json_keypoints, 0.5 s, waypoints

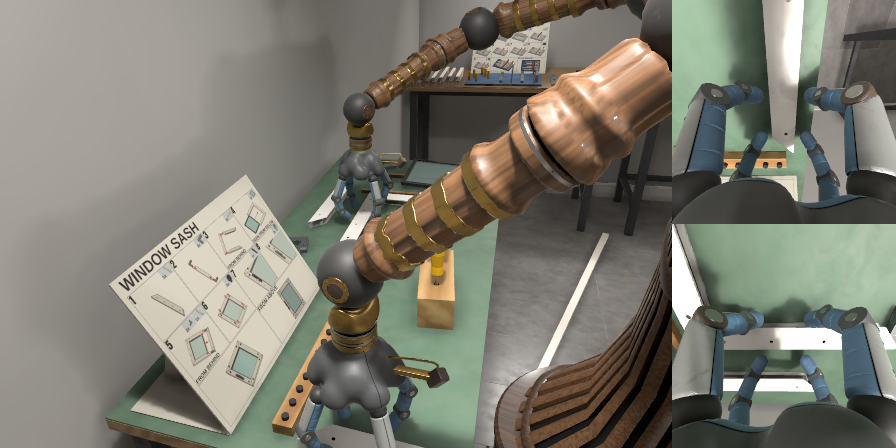R 707 68 35, 0 0 -100, 53 85 0, 84, tips 0 -52 179, 52 0 179, 0 52 179, -52 0 179. L 349 742 38, 0 -1 -100, -83 56 0, 85, tips 0 52 179, 52 0 179, 0 -52 179, -52 0 179. Base. Camera 83 1179 653, 48 -75 -46, -85 -52 -6
{"right": {"points": [707.1, 68.5, 155.2, 679.2, 24.2, 35.3, 734.2, 112.7, 35.1], "thumb": [0.0, -52.1, 179.3], "index": [51.7, 0.0, 178.8], "middle": [-0.1, 51.8, 178.5], "ring": [-52.1, 0.2, 178.9]}, "left": {"points": [348.7, 742.4, 158.1, 305.4, 770.7, 37.9, 392.3, 712.4, 38.4], "thumb": [0.0, 51.8, 178.9], "index": [52.2, -0.3, 179.0], "middle": [0.2, -52.4, 178.8], "ring": [-52.2, 0.1, 178.8]}, "base": [0.0, 0.0, 0.000]}

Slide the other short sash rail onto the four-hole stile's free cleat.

{"right": {"points": [707.3, 67.8, 137.8, 679.4, 23.2, 18.1, 733.9, 112.0, 17.6], "thumb": [0.0, -52.4, 179.6], "index": [52.4, 0.0, 178.5], "middle": [0.0, 51.8, 178.5], "ring": [-52.2, 0.4, 178.7]}, "left": {"points": [348.9, 740.8, 137.9, 305.7, 769.5, 17.8, 392.4, 711.3, 18.1], "thumb": [0.0, 52.3, 178.7], "index": [52.6, 0.1, 178.7], "middle": [0.2, -52.1, 178.7], "ring": [-51.9, 0.1, 178.7]}}
